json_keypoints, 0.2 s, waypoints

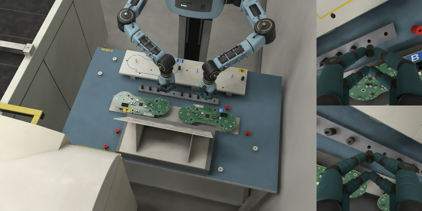R 517 -57 77, 0 0 -100, -43 90 0, 8, tips 19 -11 130, 19 13 131, -19 5 127, -19 -5 127. L 515 154 80, 1 0 -100, 41 91 0, 8, tips 19 13 130, 19 -11 130, -19 -5 127, -19 5 127. Base. Camera 1445 155 1526, -49 -14 -86, -23 97 -3
{"right": {"points": [516.7, -57.3, 197.0, 522.7, -69.8, 77.0, 510.5, -44.3, 77.1], "thumb": [18.6, -11.4, 129.6], "index": [18.6, 13.1, 130.6], "middle": [-18.6, 5.3, 127.2], "ring": [-18.6, -5.0, 127.2]}, "left": {"points": [514.2, 154.9, 200.2, 520.6, 167.2, 80.2, 509.1, 141.6, 80.3], "thumb": [18.6, 13.0, 129.6], "index": [18.6, -11.3, 130.5], "middle": [-18.6, -4.8, 127.1], "ring": [-18.6, 5.2, 127.0]}, "base": [0.0, 0.0, 0.000]}

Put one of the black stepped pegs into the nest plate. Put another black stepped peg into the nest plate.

{"right": {"points": [497.5, -70.8, 224.9, 501.3, -79.9, 104.9, 492.7, -61.8, 105.0], "thumb": [18.6, 7.6, 120.5], "index": [18.6, -16.9, 113.1], "middle": [-18.6, -14.3, 114.8], "ring": [-18.6, 14.4, 114.8]}, "left": {"points": [493.2, 175.4, 226.2, 497.4, 184.2, 106.2, 489.1, 166.0, 106.3], "thumb": [18.6, -8.7, 118.8], "index": [18.6, 21.2, 109.4], "middle": [-18.6, 17.3, 111.9], "ring": [-18.6, -17.0, 111.9]}, "base": [-0.1, 0.0, 0.000]}
